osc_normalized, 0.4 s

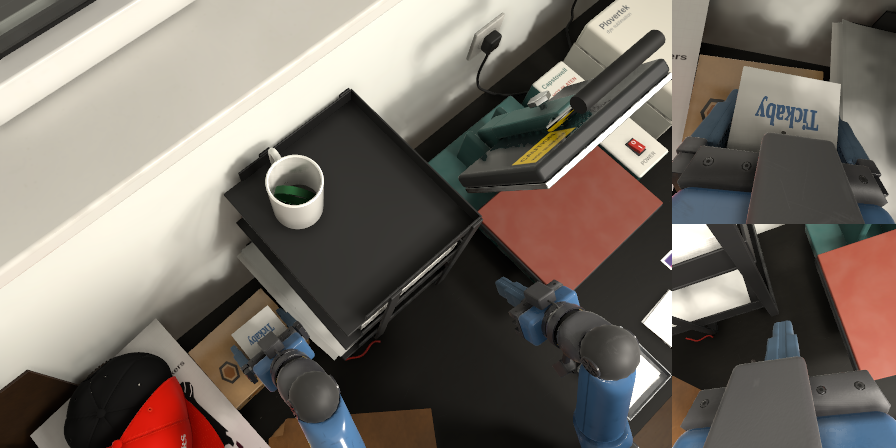R 553 -278 919, 70 -9 -71, -13 -99 0, 0. L 783 85 823, 71 0 -71, -1 -100 0, 94. Camera 555 106 1891, 26 -23 -94, -66 -76 0

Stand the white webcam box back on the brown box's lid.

[0.000, 0.000, 0.000, 0.000, 0.000, 0.000, 1.00, -0.066, -0.003, 0.056, 0.000, 0.000, 0.000, -1.00]
